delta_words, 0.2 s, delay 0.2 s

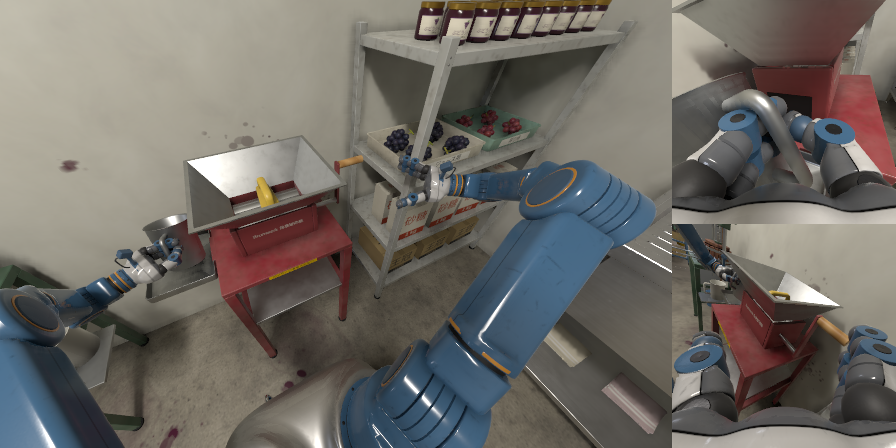R 194 376 526, -98 7 20, 17 -31 94, 115, tips 0 -72 116, 15 70 117, -15 70 117. L -469 522 400, 58 5 81, 81 7 -58, 0, tips 0 8 112, 15 -7 118, -17 -4 114. Camera 1361, 0 72 69, 100 0 0

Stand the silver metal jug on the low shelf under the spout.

R right 0 L left 5 up 6 near 1 tipaway 4 tipleft 1t500489492i501513492m502507496
